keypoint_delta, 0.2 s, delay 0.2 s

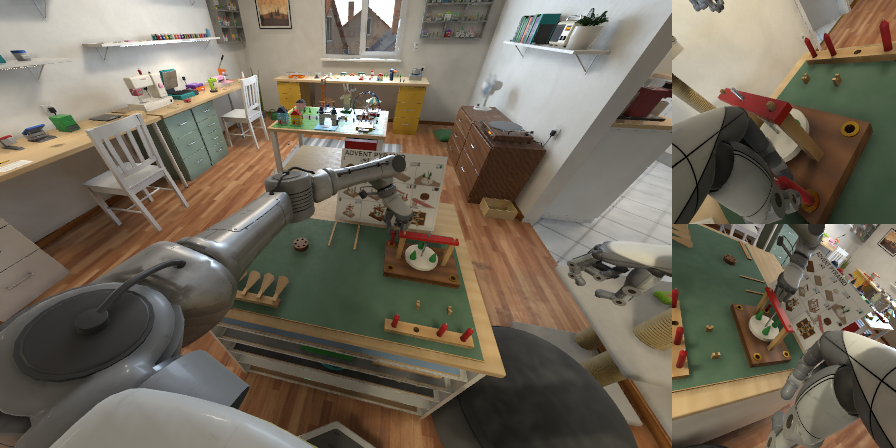R 521 408 259, 0 100 0, -51 0 86, 6, tips 17 35 123, 18 67 124, 7 47 80, -11 44 71. L 207 558 580, 0 100 0, -76 1 65, 2, tips 16 -37 134, 17 -61 136, 7 -49 68, -11 -46 60. Base. Camera 648, 0 66 75, 100 0 0

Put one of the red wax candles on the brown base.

R500500500498500504502500496t500501500i500499500m500500500r500500500 L500503500503500498496500504t499486495i502513495m500500500r500500500 B500500500
